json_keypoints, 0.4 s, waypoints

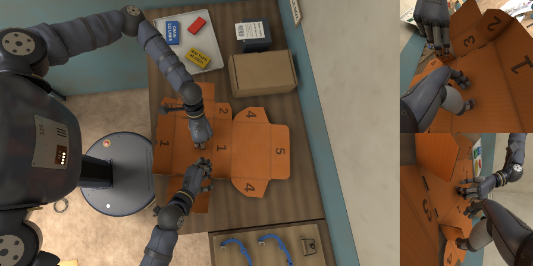R 513 -112 82, 71 3 -70, -4 100 0, 58, tips 15 10 124, 23 83 125, 6 83 125, -10 40 66, -22 39 59. L 490 39 18, 2 0 -100, -17 99 0, 31, tips 15 -24 124, 24 -70 125, 6 -69 125, -10 -40 66, -22 -39 59. Base. Camera 474 -149 902, 3 23 -97, 99 -12 0
{"right": {"points": [427.1, -115.9, 165.7, 514.4, -150.9, 81.8, 511.3, -73.4, 82.0], "thumb": [15.1, 10.3, 124.0], "index": [23.5, 83.1, 125.5], "middle": [5.9, 82.7, 125.4], "ring": [-9.8, 40.2, 65.9], "little": [-21.6, 38.8, 59.3]}, "left": {"points": [487.2, 38.8, 137.6, 485.2, 64.1, 17.7, 493.9, 14.3, 17.7], "thumb": [14.8, -24.1, 123.9], "index": [23.5, -69.7, 125.3], "middle": [5.9, -69.5, 124.9], "ring": [-9.8, -40.0, 65.8], "little": [-21.7, -39.4, 59.2]}, "base": [0.0, 0.0, 0.000]}

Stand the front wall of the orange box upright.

{"right": {"points": [425.2, -94.9, 200.1, 495.2, -138.9, 104.9, 507.0, -62.6, 109.7], "thumb": [15.3, 10.4, 124.0], "index": [22.6, 83.1, 125.7], "middle": [5.1, 82.9, 125.4], "ring": [-9.8, 39.6, 65.3], "little": [-20.8, 39.5, 59.5]}, "left": {"points": [487.3, 38.9, 135.1, 485.2, 65.4, 15.4, 494.0, 15.1, 15.0], "thumb": [15.0, -24.2, 123.9], "index": [23.5, -69.9, 125.5], "middle": [5.9, -69.7, 124.9], "ring": [-9.8, -39.9, 65.8], "little": [-21.5, -39.4, 59.3]}}
